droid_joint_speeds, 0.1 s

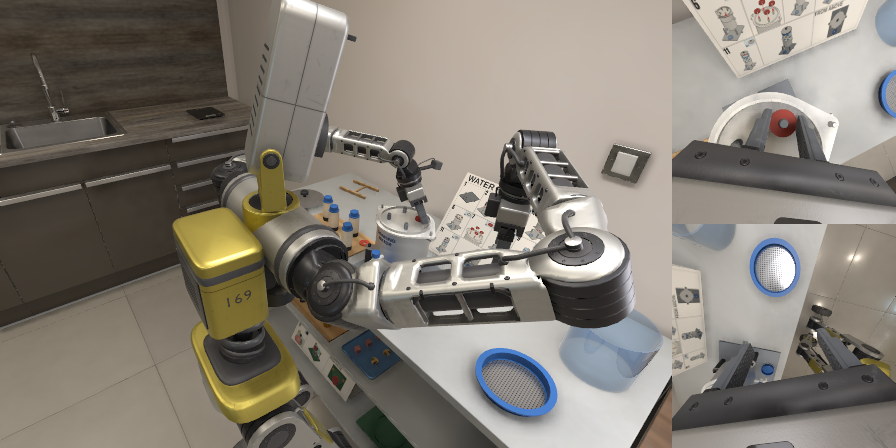R joints 137 53 -116 105 -61 96 107, 398 -255 353, 0 0 -100, -87 -50 0, 88. L joints 98 31 -96 90 -95 66 29, 551 74 222, 34 -23 -91, -54 -84 0, 34. Torso joints 414. Base. Camera -202 -550 767, 49 70 -53, 83 -56 3

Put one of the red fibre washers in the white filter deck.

[0.00, 0.00, 0.00, -0.01, 0.00, 0.00, 0.00, 0.20, -0.02, 0.00, -0.01, -0.01, -0.01, -0.02, 0.00, 1.00, 0.000, 0.000, 0.000, 0.00]
